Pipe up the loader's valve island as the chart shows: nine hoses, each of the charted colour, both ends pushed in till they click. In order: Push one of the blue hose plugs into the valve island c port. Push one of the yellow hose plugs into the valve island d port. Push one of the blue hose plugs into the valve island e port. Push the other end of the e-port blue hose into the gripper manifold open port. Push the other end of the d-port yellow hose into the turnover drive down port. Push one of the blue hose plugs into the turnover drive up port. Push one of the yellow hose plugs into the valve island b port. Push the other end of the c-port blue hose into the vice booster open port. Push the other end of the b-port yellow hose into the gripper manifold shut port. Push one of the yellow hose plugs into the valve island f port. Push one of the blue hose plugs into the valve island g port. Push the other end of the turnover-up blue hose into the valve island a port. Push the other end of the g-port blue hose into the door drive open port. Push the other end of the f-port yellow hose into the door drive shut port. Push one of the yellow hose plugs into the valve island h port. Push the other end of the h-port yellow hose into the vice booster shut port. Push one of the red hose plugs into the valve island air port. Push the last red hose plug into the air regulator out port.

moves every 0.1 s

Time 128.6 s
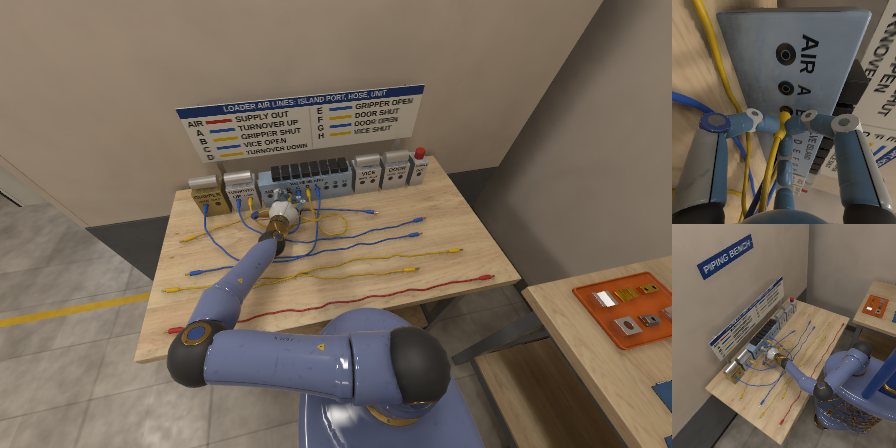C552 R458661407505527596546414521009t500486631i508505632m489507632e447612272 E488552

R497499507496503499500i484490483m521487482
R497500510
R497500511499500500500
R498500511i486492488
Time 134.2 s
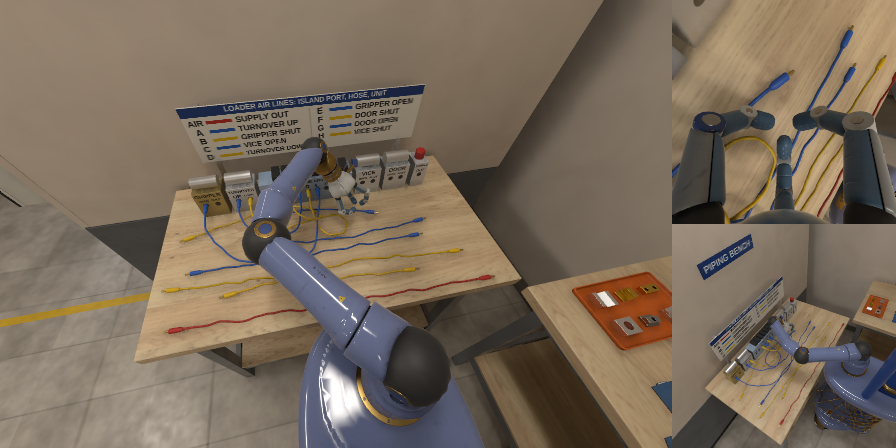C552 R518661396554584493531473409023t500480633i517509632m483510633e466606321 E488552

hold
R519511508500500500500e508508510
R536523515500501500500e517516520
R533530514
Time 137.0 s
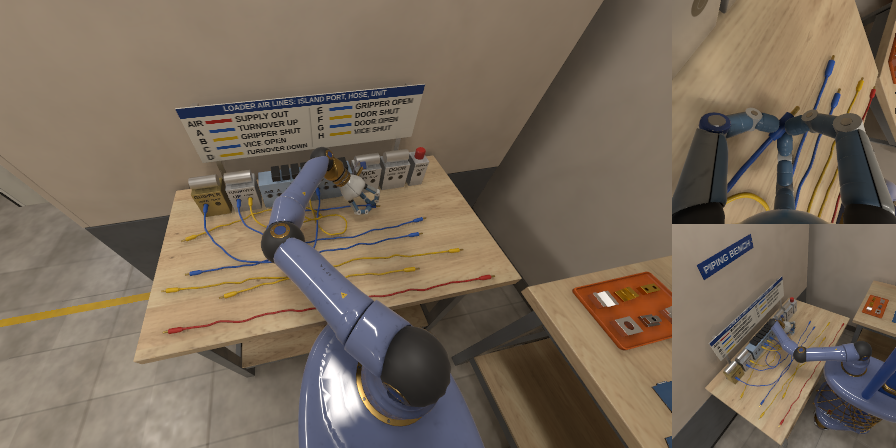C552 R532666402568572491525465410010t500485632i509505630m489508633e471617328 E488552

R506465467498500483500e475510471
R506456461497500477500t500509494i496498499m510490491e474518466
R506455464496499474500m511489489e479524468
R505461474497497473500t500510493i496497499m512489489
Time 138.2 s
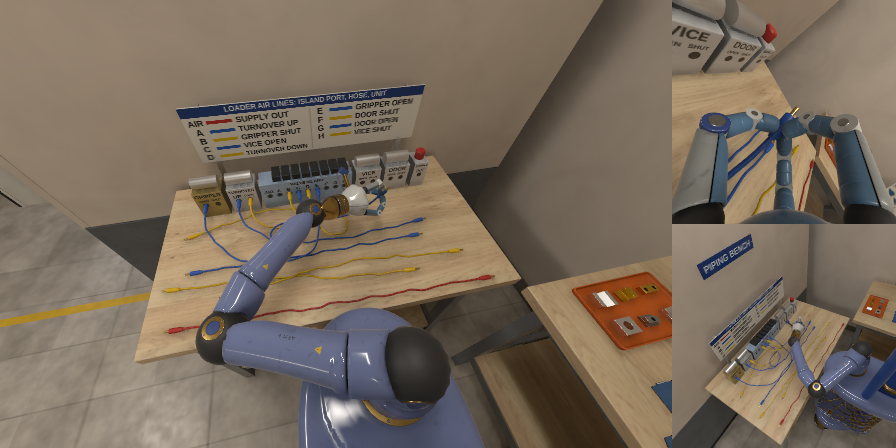C552 R535637389579523557561463430008t500485632i506503628m488507633e448626282 E488552

R499504510503471504500m517484481
R500505510502472505500t500516487i496497499m518484479e516388519
R499507512501471505500e539381541
R496508514500470507500i497497501e555402553
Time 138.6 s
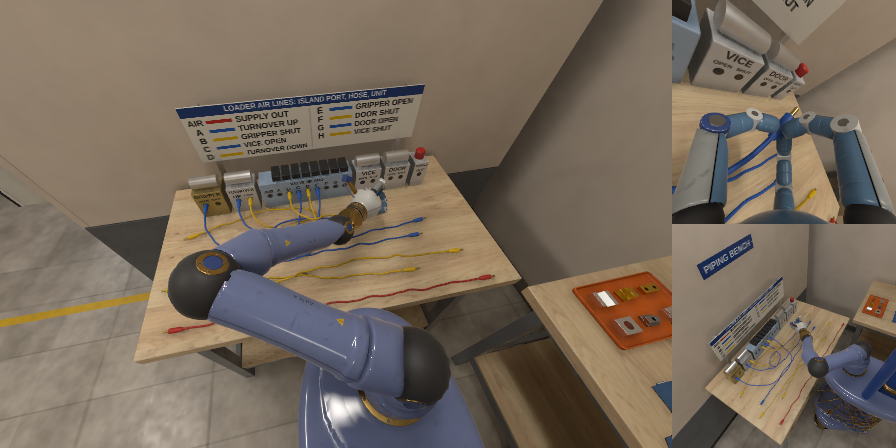C552 R534640394548526584586469461007t500486632i506503628m488507633e454585289 E488552

R495508516499470508500t499515487e558434555
R495511517497470509500i498498502e557459555
R495513518495470509500m517484480e555477554
R496515519493470509500i499498502e551490551
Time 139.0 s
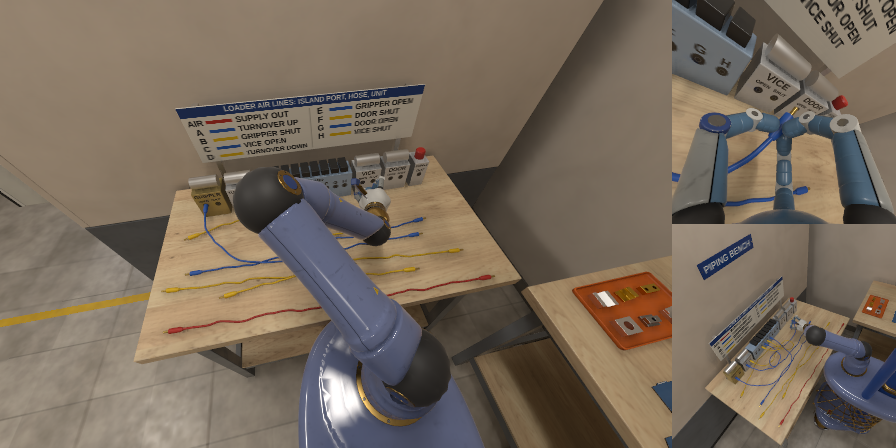C552 R531645402506533594598478502007t500486632i506503629m488507633e477566311 E488552

R496518520492471508500i500499503
R496522523490472507500
R496525524488474506500i501499503m516484480e541517541
R497526522488480504500t499514488e528520531
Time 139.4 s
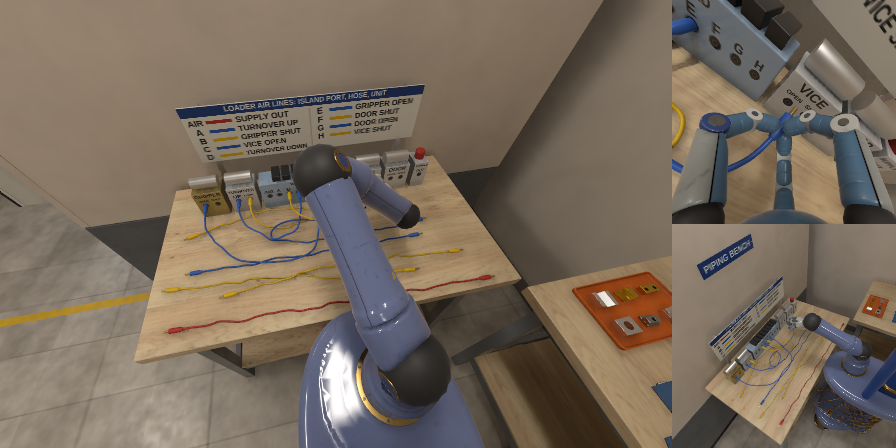C552 R528655412469545583591490540008t500486632i507504630m488507633e494569330 E488552

R497524518489487502500t499514488m516484481e517519522
R498515511493494500500t499514488
Rt499514488
Rt499512489i500500501m514485483
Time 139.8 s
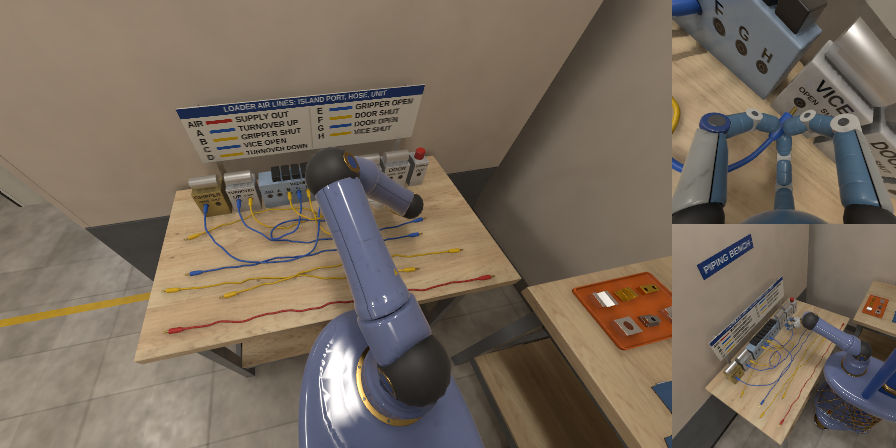C552 R527661416462552577588494548008t500486632i508504630m488507633e499575336 E488552

R501499500500499500500t499510492i501501502m511487487
hold
Rt499511491m513487486
Rm513486485
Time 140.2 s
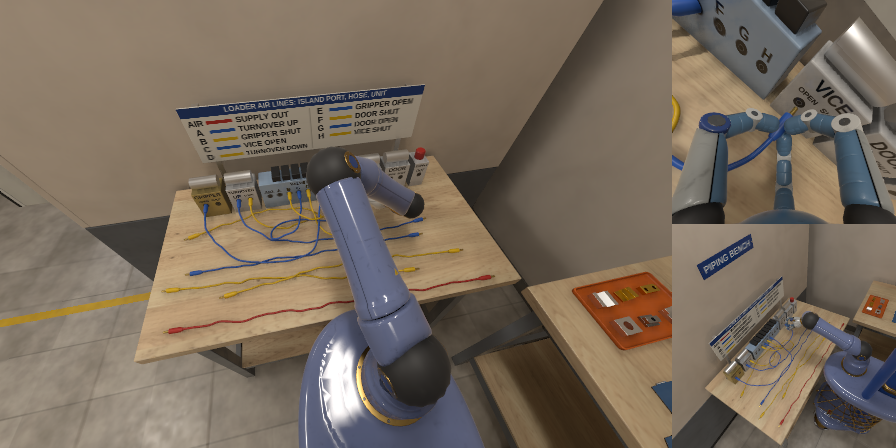C552 R527661416461552576587494549009t500486632i509504631m488507633e499575336 E488552

hold
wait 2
Rt499512490i499499500
R499499500t499512490m514486484
Rt499512490
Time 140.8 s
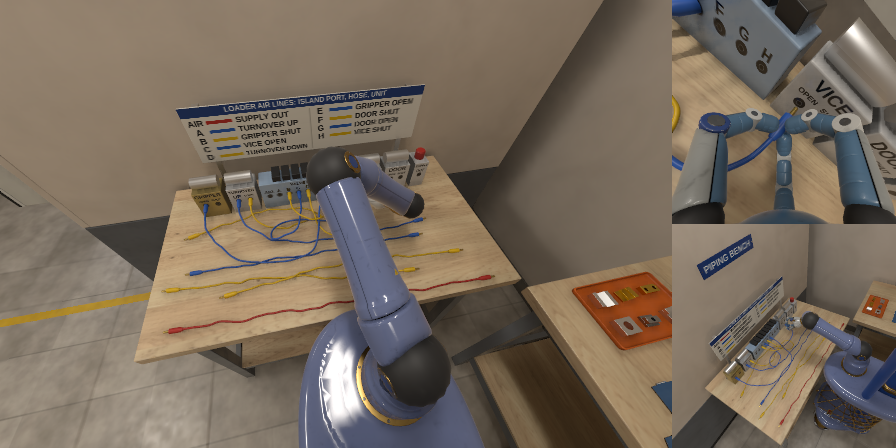C552 R527661416461552576587494549010t500485632i509505631m488507633e499575336 E488552

Rt499512490
hold
hold
hold
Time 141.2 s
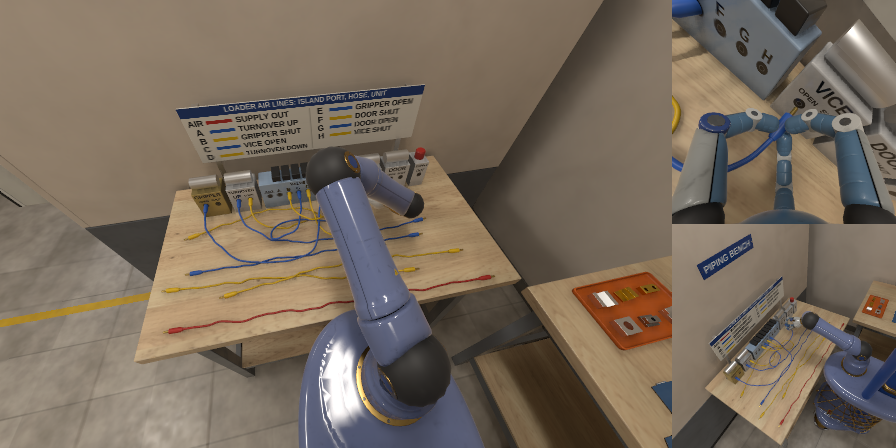C552 R527661416461552576587494549010t500485632i509505631m488507632e499575336 E488552

R500500501
R501500503496499500500
R501501506492498499500
R501501507491497498500
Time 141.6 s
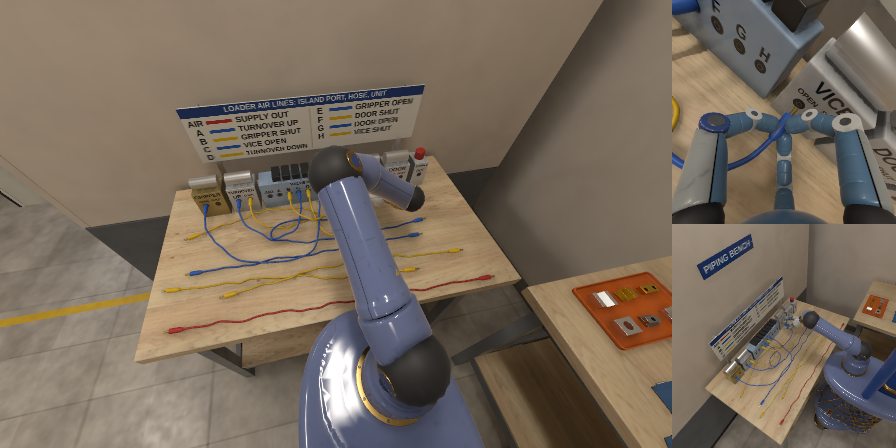C552 R527661417460558571586496551010t500485632i509505631m488507632e500574336 E488552

R500500507492497498500t499514489i498499500m515485483
R500500504495498498500t499514489
R501500501498500499500t499513490m514485484
R500499500t499513490
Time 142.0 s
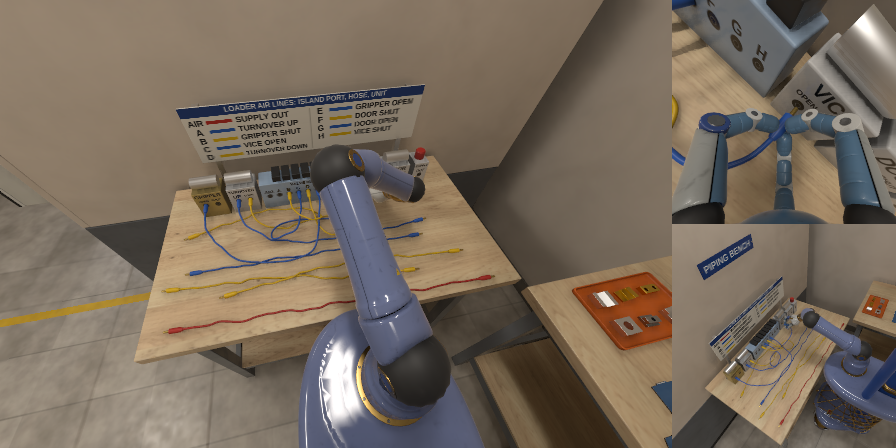C552 R527662419460563567585498552010t500485632i509505632m488507632e501574336 E488552

Rt499513490
hold
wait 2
R499500501
R498500503
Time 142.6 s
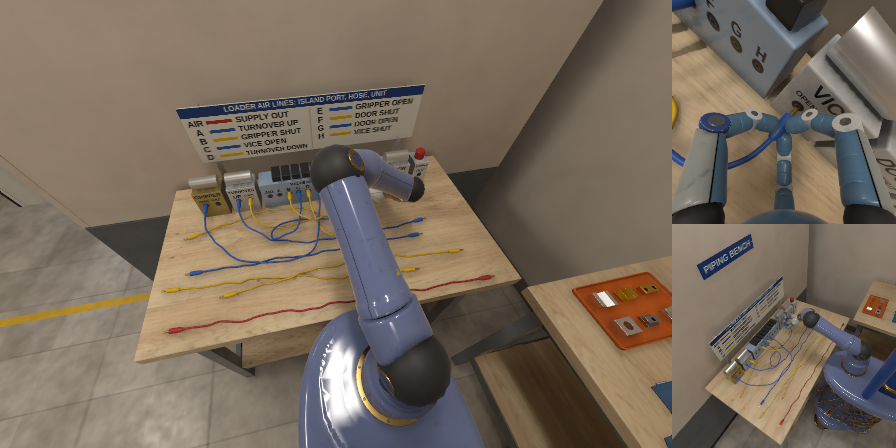C552 R527662419460563567585498552010t500485632i509505632m488507632e501574336 E488552

R498500505
R498500506
hold
hold
R500500501t499514488i497499499m516484482
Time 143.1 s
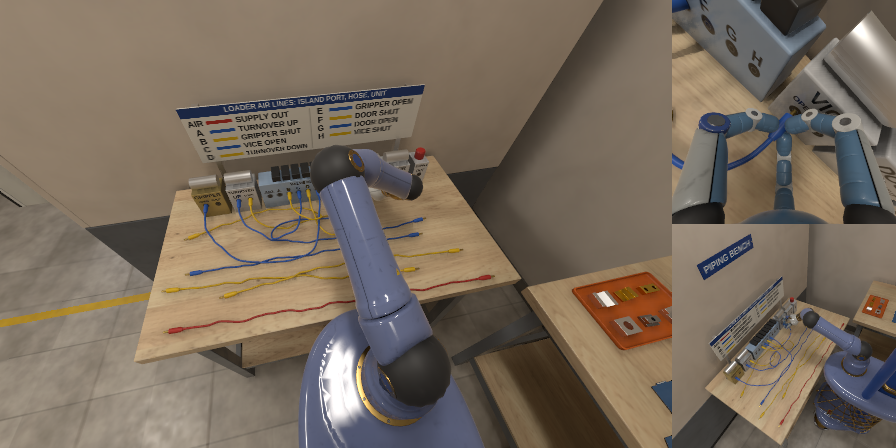C552 R526662421460563567585498552010t500485632i509505631m488507632e501574336 E488552

Rt499516487i495498498m517484480
R500500501501500501500t499517486i493496497m519483478
R499501501510504503500t499516487m518483480e495506501
R499501502520508504500t499516487
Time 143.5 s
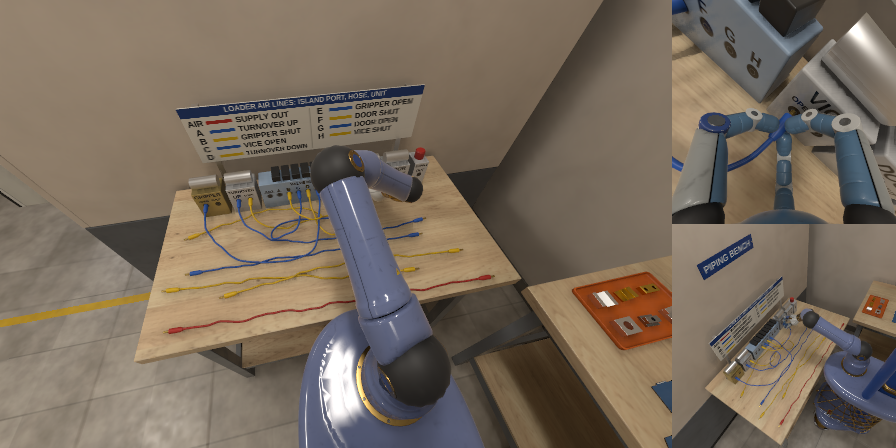C552 R526661421460561569586498552010t500485632i509505632m488507632e500575337 E488552

R500501502524510504500t499516487i494497497
R501500502522509504500e493520507
R501500503510504502500t499517486i494497496m520483477
R500499505498499500500t499513489i500500501m516485482
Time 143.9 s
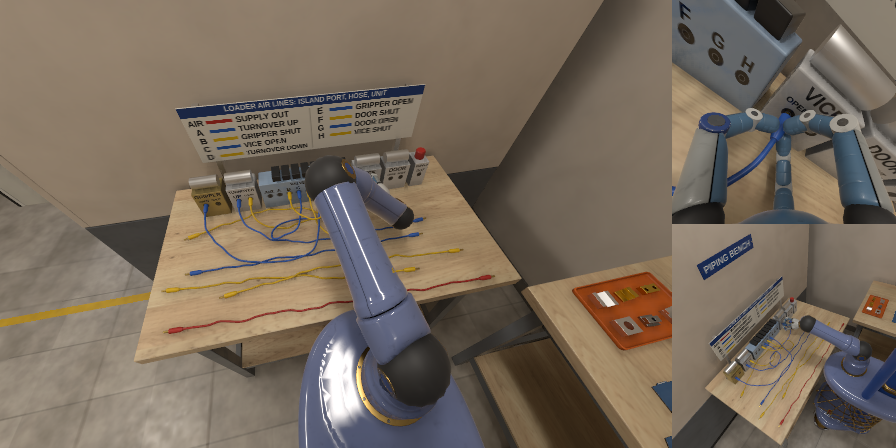C552 R526661422467535588592489539009t500486632i507504631m488506632e498581339 E488552

R499499507496498499500t499513490m515485483
R498499509t499515488i498499499m517484481
R498499510t499516487i495497496m519483478
R498500511t499517487i494496495
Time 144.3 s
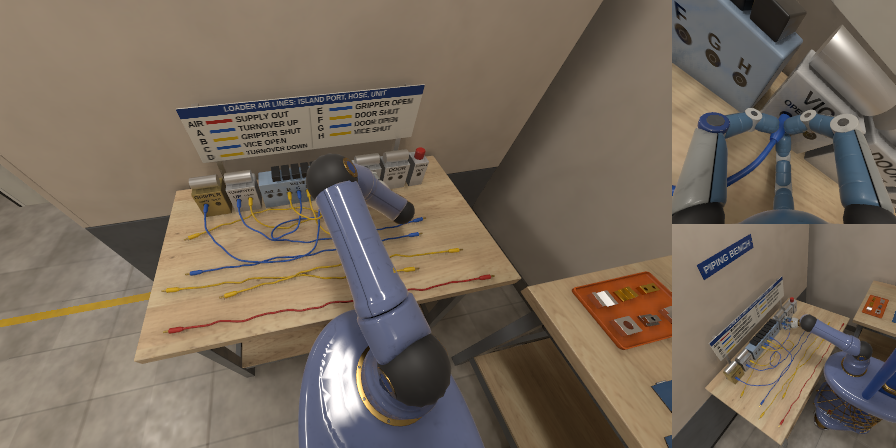C552 R526661424466538586591490541009t500485631i508504632m488506632e498580339 E488552

R498500509t499517487
R499500507t500516490i484492483m521489483
R500500502
R501500497
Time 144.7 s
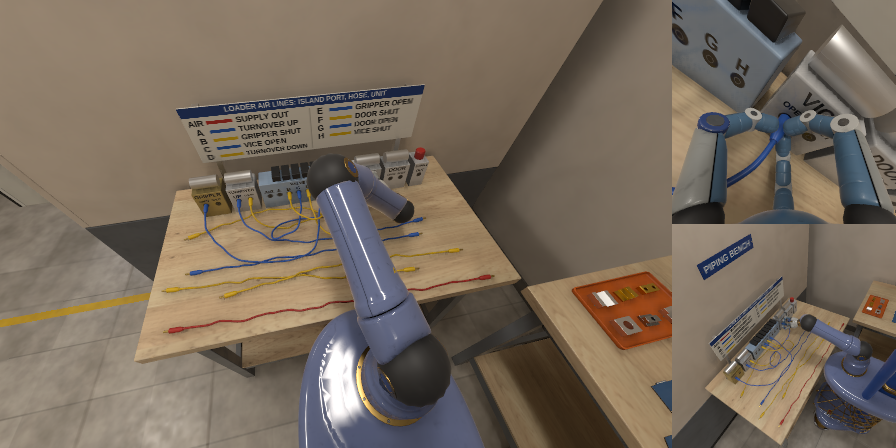C552 R526661425466538586591490541009t500485631i507504630m488506631e499580339 E488552

R501500496i487492488m521489482
Rt500514490i490493492m520489483
Rt500515489m520487481
Rt500515487i489493492m521487479
Rt500512491i492495494m517489485
Rt500504497i497498498m506496496
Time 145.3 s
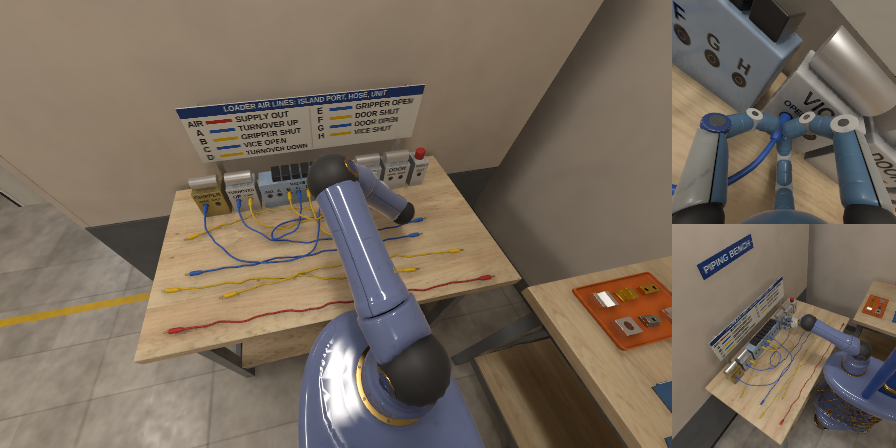C552 R526661423466538586591490540007t500486633i506504628m488507633e499580338 E488552

R501500497t500499500i501500500m499500500
R502499494t500498500i501501500m499501500
R503497492t500498500i502501500m498501500
R506490490t500498499i503502500m498501499e500493496
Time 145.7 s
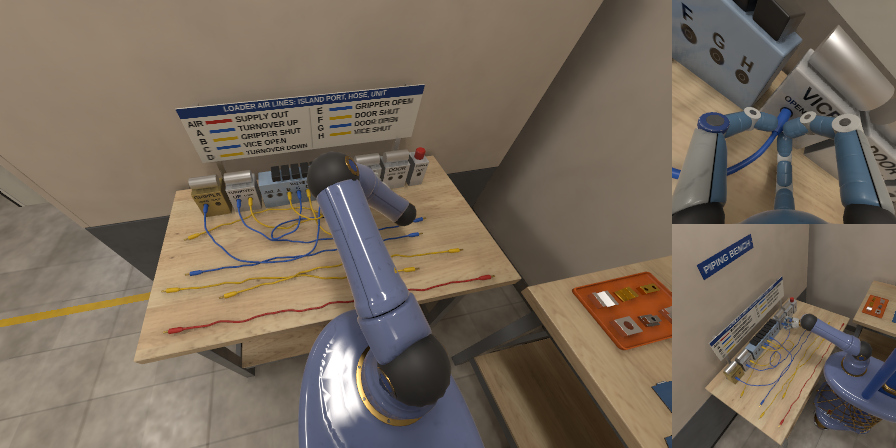C552 R527660421466538586591490540011t500483633i507504628m487508633e499579338 E488552

R508483488t500496500i506504502m495502500e500487493
R504474481i508504503e499477486
R497467475i507504504m497501500e496468477
R488468466i505503503e492464470
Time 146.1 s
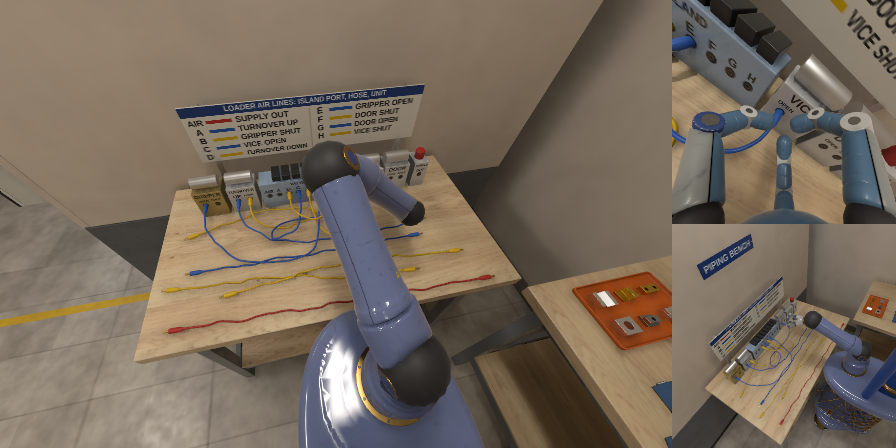C552 R527648411466538586591490540022t500480633i515509631m483510633e498569332 E488552

R482472460e491464465
R480476460i502501501e492466462
R481480464e495470463
R488489478e498482476
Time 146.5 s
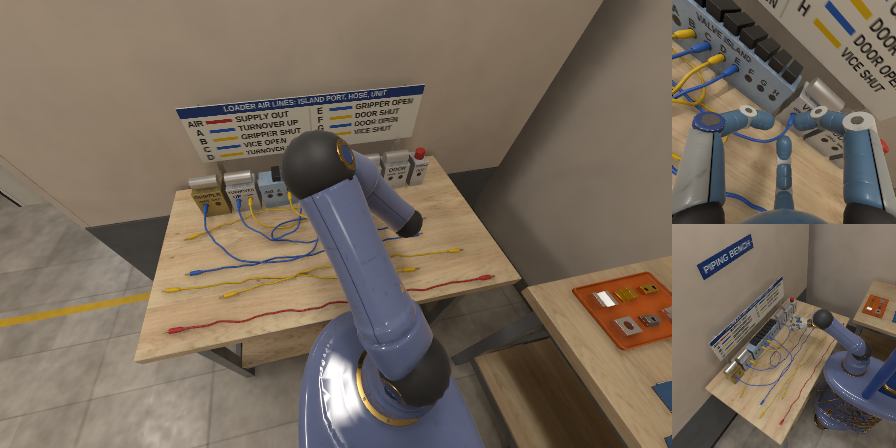C552 R520638395467538586591490540024t500480633i517510632m483510633e495554316 E488552

R495497493e500494492
R499500500e500499499
hold
hold
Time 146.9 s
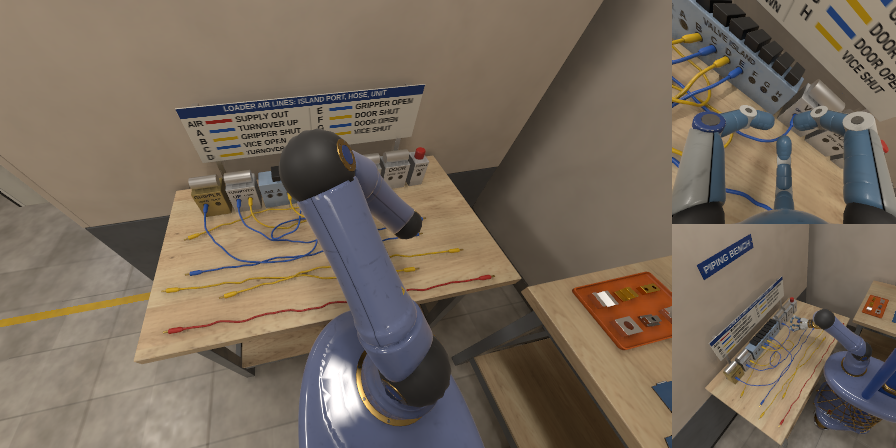C552 R519638395466538586591490540024t500480633i517510632m483510633e494553313 E488552

B500505500
B500515500
B500525501
B499533502
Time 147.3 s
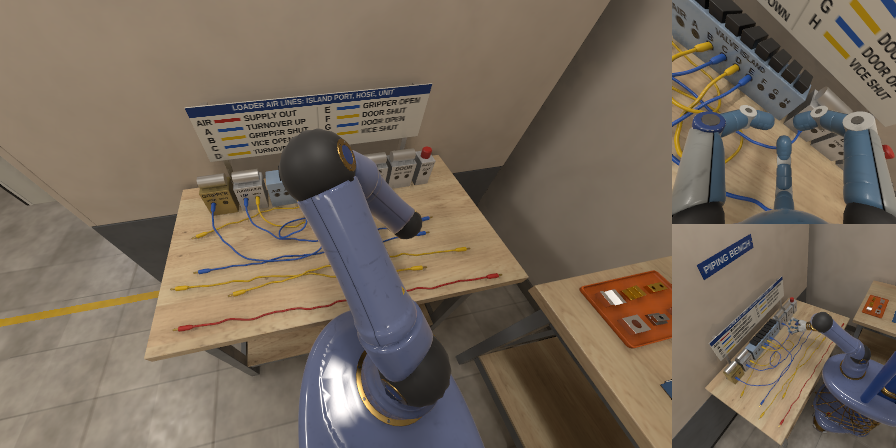C552 R519638395466538586591490540024t500480633i517510632m483510633e496553314 E488552

B499540501
B500545501
B500546502
B499546502
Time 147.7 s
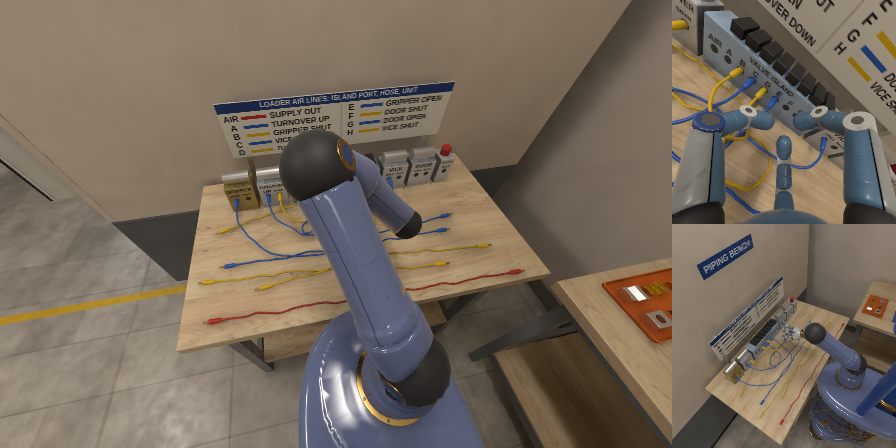C552 R519638394466538586591490540024t500480633i517510632m483510633e497553314 E488552

B499544501
B500539501
B500532501
B499523501
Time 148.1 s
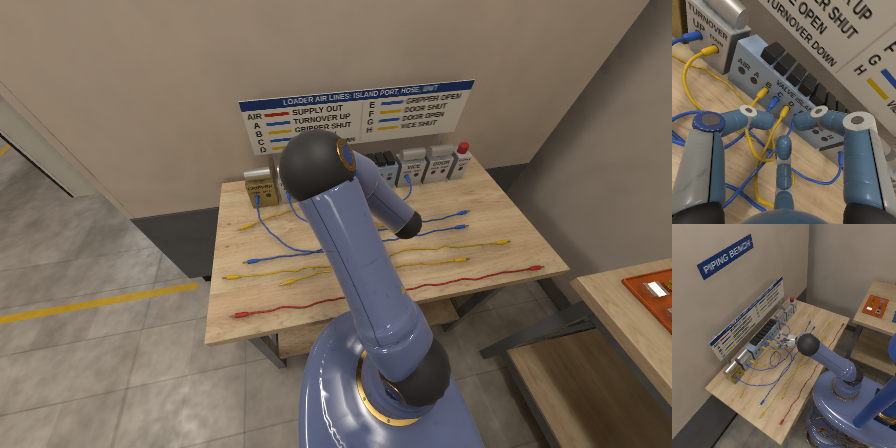C552 R519638395466538586591490540024t500480633i517510632m483510633e496553314 E488552

B499512501
hold
hold
hold
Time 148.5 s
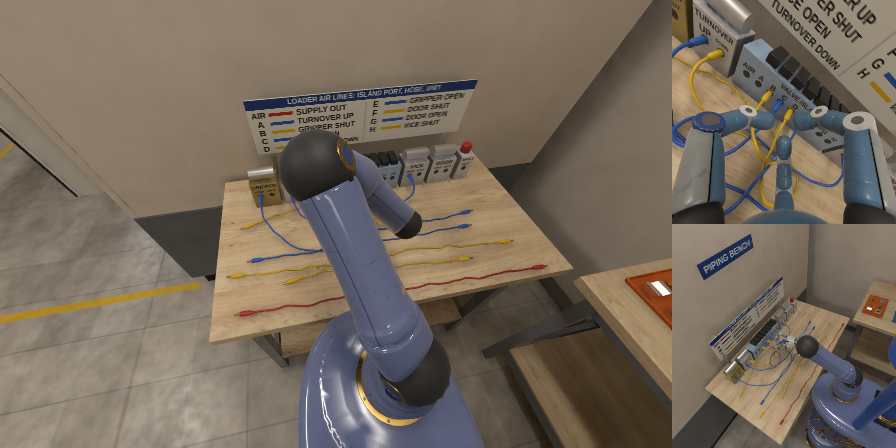C552 R519638395466538586591490540024t500480633i517510632m483510633e494553313 E488552

hold
R483501500499490495500
R465502500499479489500e493501495
R452503500498474486500e488502492
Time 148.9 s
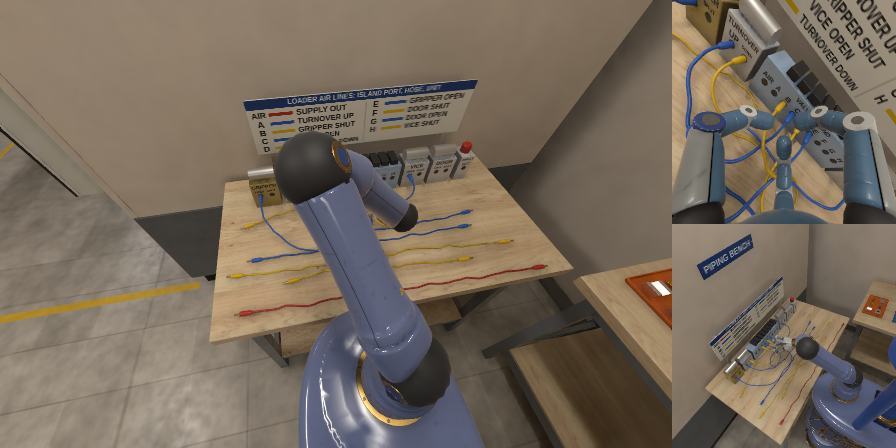C552 R511639394457542580583483553024t500480633i517510632m482510633e493553312 E488552

R444504499498472485500e485502490
R441505499498472486500e484504491
R441506499498472486500e484506492
R441507498498472486500e484509493
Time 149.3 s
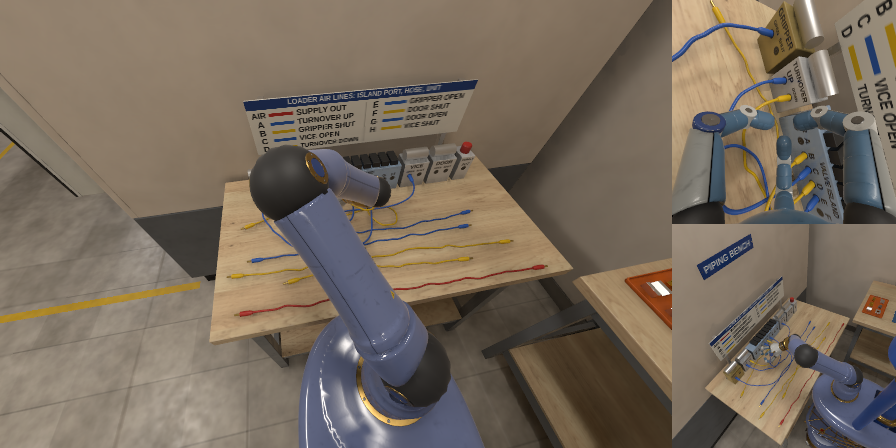C552 R482642393438558553543469585024t500480633i517510632m482510633e486555308 E488552

R441508498498473486500e482512496
R441509498498473486500e481516499
R441511498498472486500e480520502
R442514498498472486500e480526506
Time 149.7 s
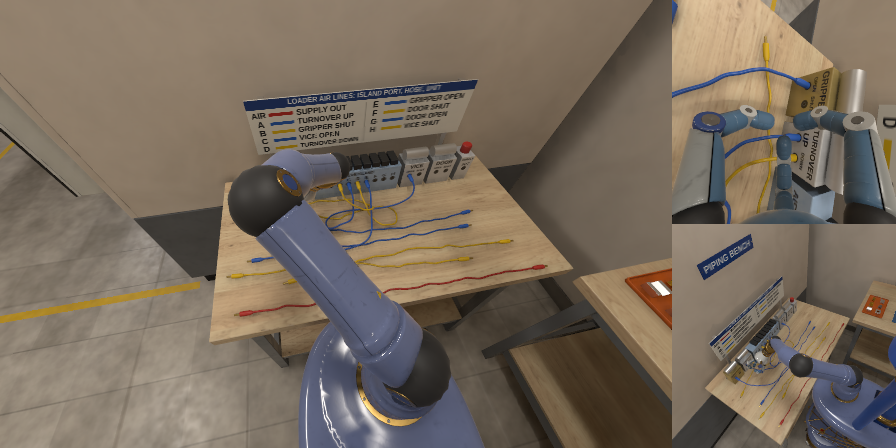C552 R459646392436571528503467594024t500480633i517510632m482510633e477562307 E488552

R445517498498473486500e481530510
R457521498498477488500
R471522499499483491500
R485514499500490496500
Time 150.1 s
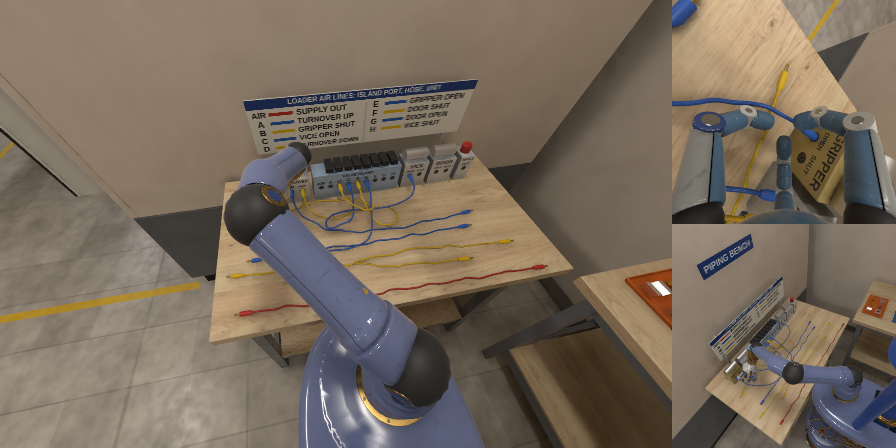C552 R440656390446584503463473589024t500480633i517510632m482510633e471574312 E488552

hold
hold
hold
R480500497500498492500t500498500i503501501m498501500
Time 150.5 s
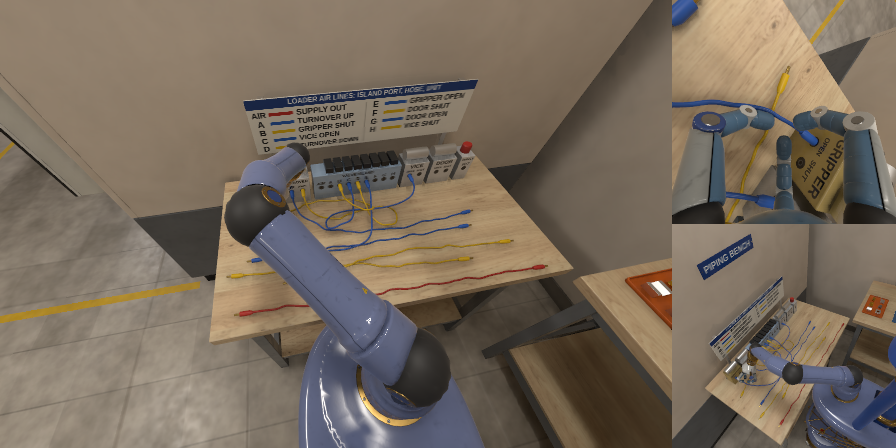C552 R439657390447585502462473588024t500480633i517510632m482510633e470575312 E488552

R462501494500495483500t500497500
R462507493500493477500i502501500m498501500
R473514496500492475500i501501500
R482527498500493476500
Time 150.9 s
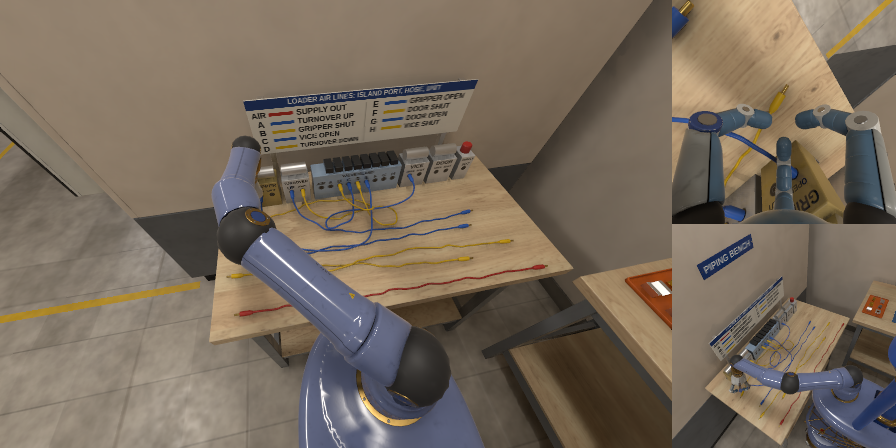C552 R425661387479598498446490583030t500477633i520511633m480511633e463587311 E488552

R488538498500494479500
R494538499500496487500
R498531500500498494500t500504500i497498500m503499500
R500517500t500506500i495497500m505497500
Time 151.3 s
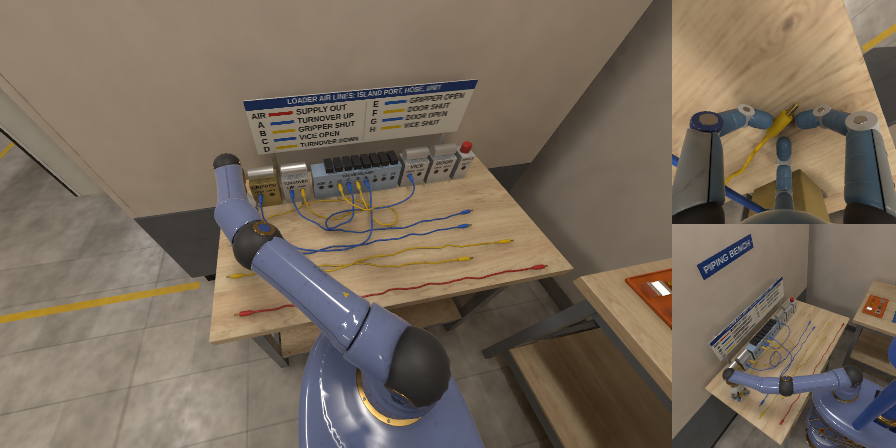C552 R423676387498600497441501581027t500479633i518511633m482511633e463604317 E488552

R500505500
Rt500504500i495497500m504498501
Rt500498500i501500500m504498501
Rm504498500
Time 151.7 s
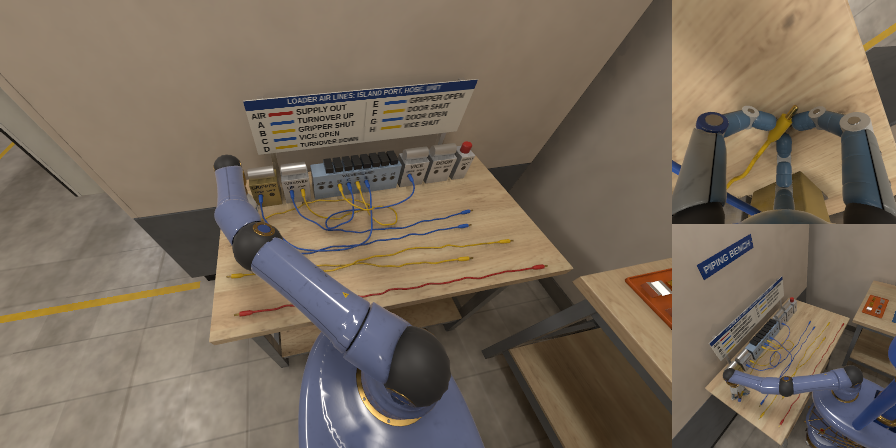C552 R423677387497600498441500581019t500482633i515509633m486508633e463604317 E488552

Rt500502499i496498498m502499499
Rt500506497i492495495m503498497
Rt500509495i488493492m506496494
Rt500508495i490493493m507495494
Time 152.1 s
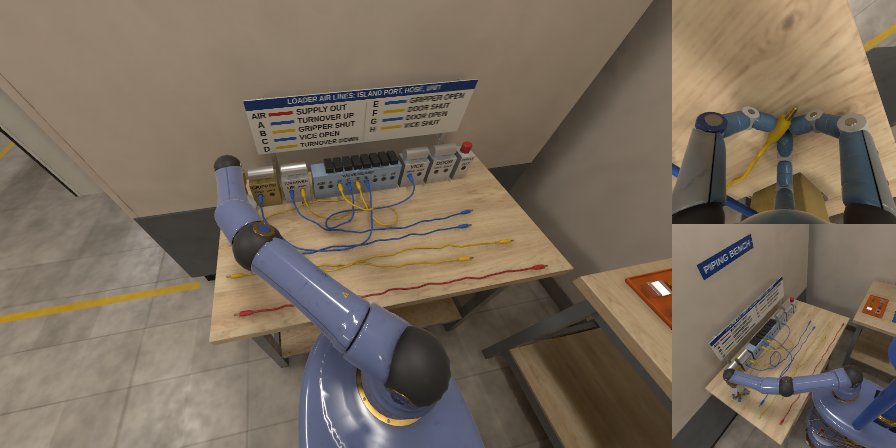C552 R423677387497600497441500581012t500483632i509508629m490507630e463604317 E488552

Rt500508496i494493496m506495496
R498498497t500509496i498494499m504494498
R496497494500502500500t500508496i499494499m503494498
R494498489500503500500t500509495
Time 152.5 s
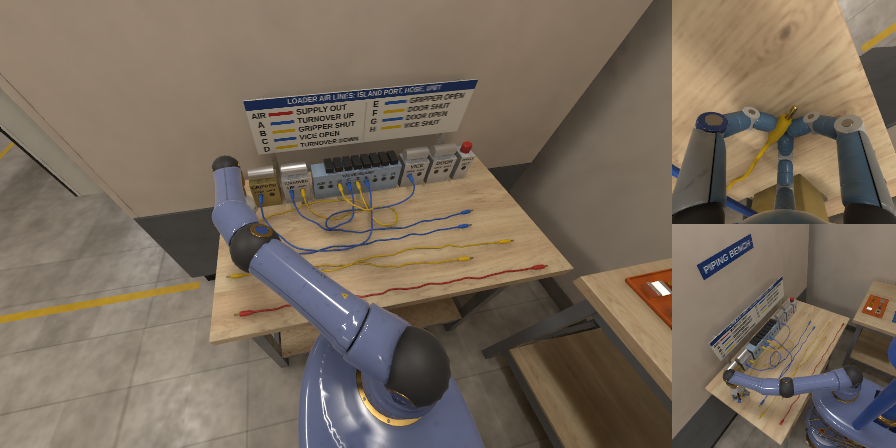C552 R422676386497600497442500581010t500483632i508507630m492507630e462604316 E488552

R492498486500504500500
R491498484500505500500i499493498m502493497
R491499485500505500500
R493501488500504499500
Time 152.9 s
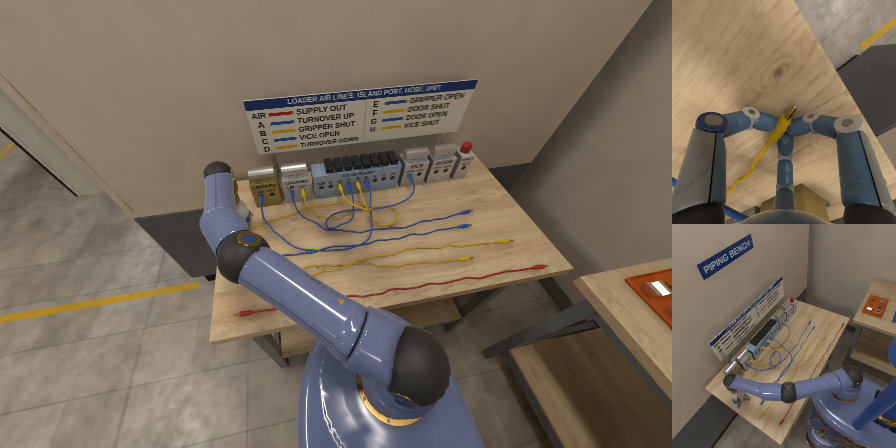C552 R418676379496600498448500585010t500483632i508507630m491507630e458601309 E488552

R495502492t500506496i498496498m502496498
R498501496500501500500t500502498i500498499m501498499
Rt500499500i501500500m499500500
Rt500499500i501501500m499501500
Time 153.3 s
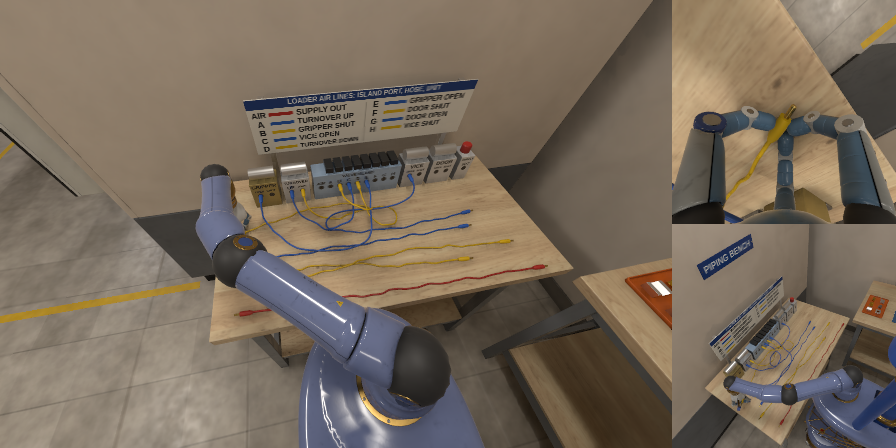C552 R417676377497600498450500586012t500481633i509508630m491507630e457601307 E488552

Rt500499500i502501500m498501500
Rt500498499i503501500m497501500
Rt500495500i508503501m492503501
Rt500495499i509503501m492503501
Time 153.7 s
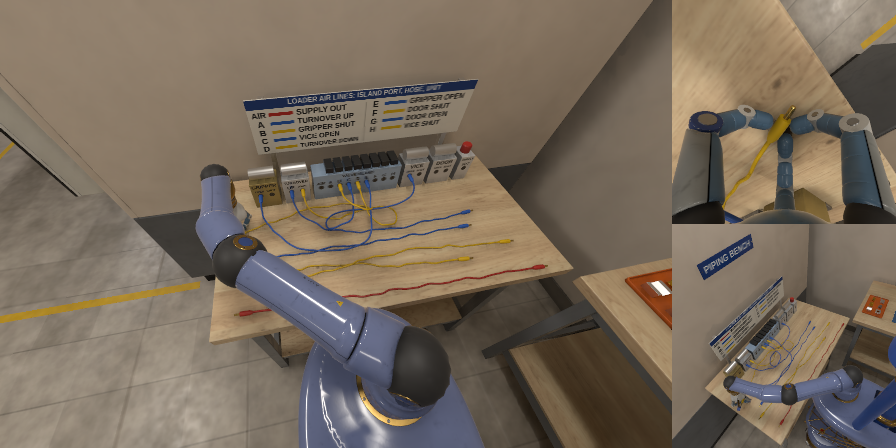C552 R417676377497600498449500586022t500477632i514510631m486509631e457601307 E488552

Rt500498500i507503501m493503501
Rt500501500i504501501m496501501
R500499500
R500492500i501500501m499500501
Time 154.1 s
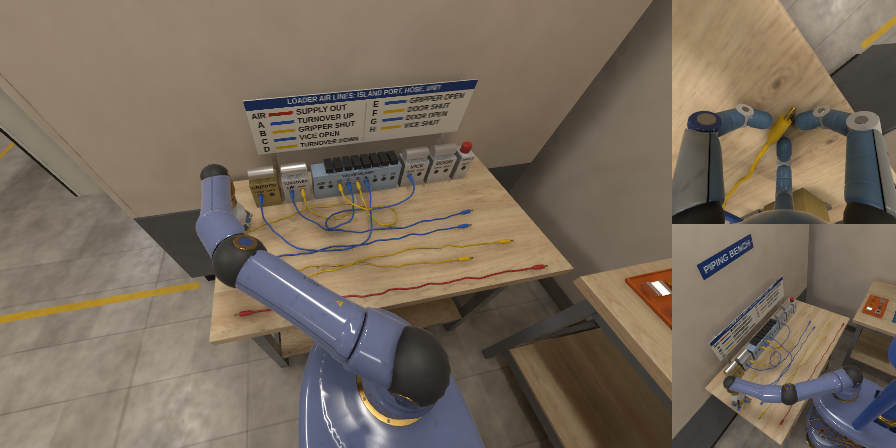C552 R417676377497600498449500586029t500477632i519511632m481511632e457601307 E488552

R500485500500499501500t500503500i499499501m501499501
R502487500499493507500t500503499i499499499m501499499
R503492500497487514500t500505498i495497497m505497497
R504495500496484518500t500501500i499499500m501499500
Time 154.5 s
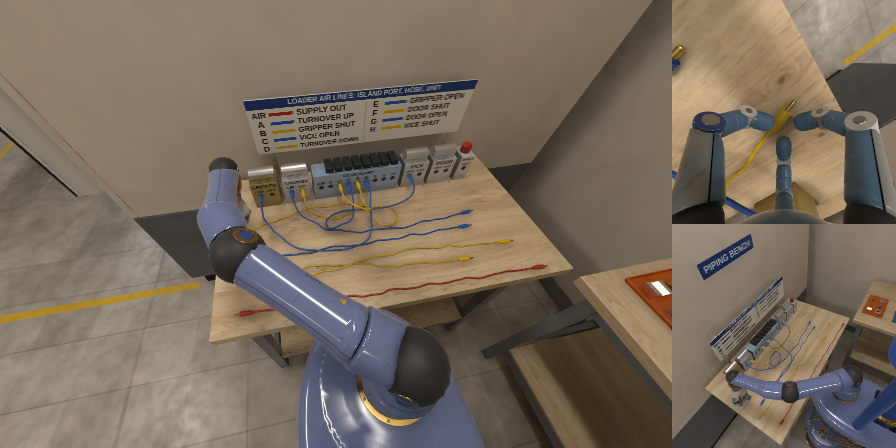C552 R418671377483598494439495579022t500481631i517510631m483509631e458595307 E488552

R505495501495483518500t500502499i496498498m504498498
R505495501495483518500t500499501i501501502m499501502
R504495501496484518500t500499501
R504495500496484518500i502501502
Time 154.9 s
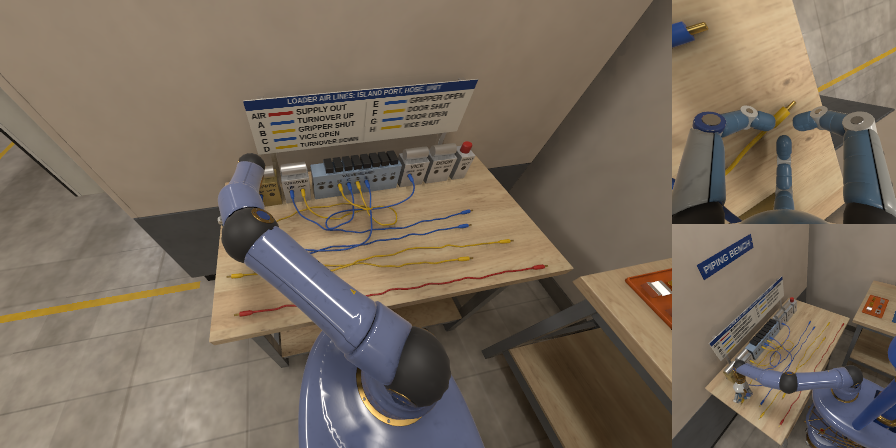C552 R419669377461590480424480562023t500480632i517510632m483510632e464589313 E488552

R504496500496485517500
R503497501497490511500
hold
hold
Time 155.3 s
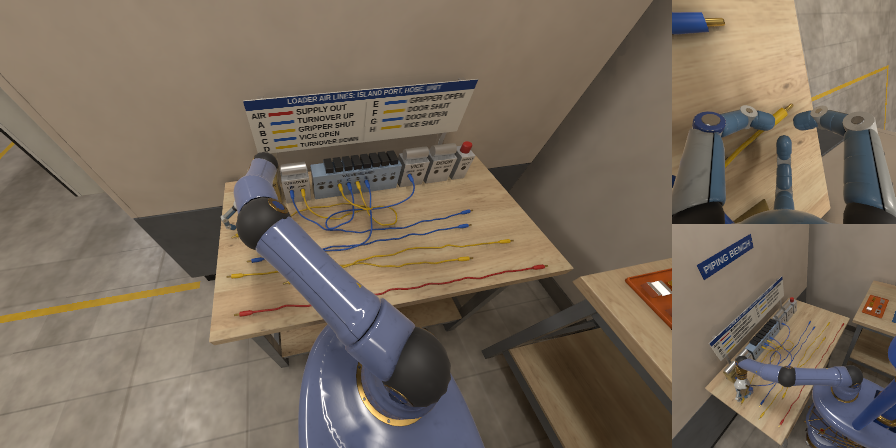C552 R420668377453584472420472553024t500480632i517510633m483510633e468590319 E488552

R500500500
R500502500
R498512499500501499500
R496521498500502499500e494513498
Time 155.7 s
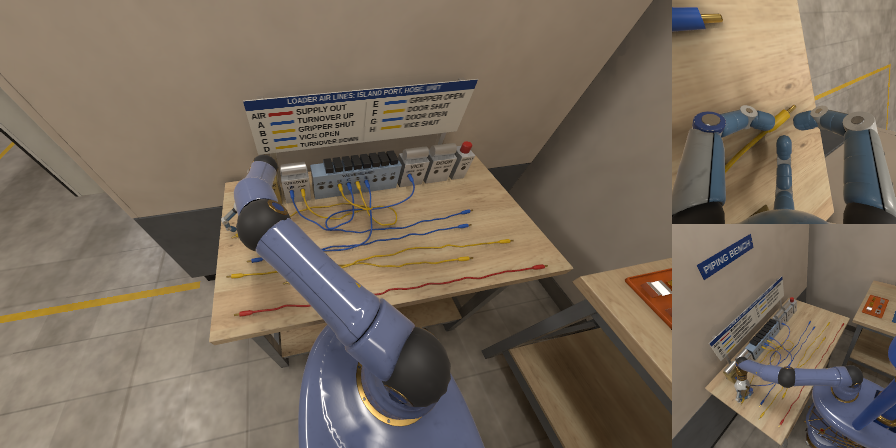C552 R419672377453584473420473554024t500480632i517510633m483510633e468591320 E488552

R497516499
R499505499500501500500
hold
R500499500
hold
